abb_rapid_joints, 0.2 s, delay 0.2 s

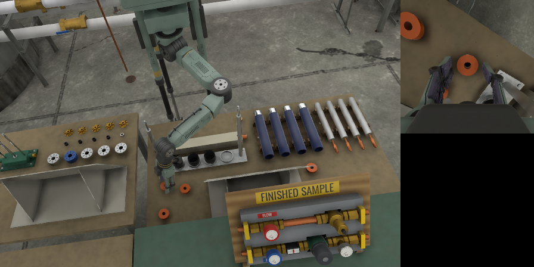R joints -38 83 95 92 -84 -71 6, 796 -129 717, 12 -21 -97, -87 -49 -1, 63. Torso joints 616. Base. Camera 1526 138 2007, -61 -5 -79, 10 99 -13
MoveAbsJ [-38.3,83.2,94.9,92.1,-84.3,-71.3,6.4], vmax, fine, tool0;
g_MoveTo 63.2;
Set_torso [616.0];
Set_base [0.0,0.0,0.0];

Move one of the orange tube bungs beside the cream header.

MoveAbsJ [-38.3,82.4,95.5,92.0,-83.3,-70.7,6.4], vmax, fine, tool0;
Set_torso [617.9];
Set_base [-0.1,0.2,0.0];
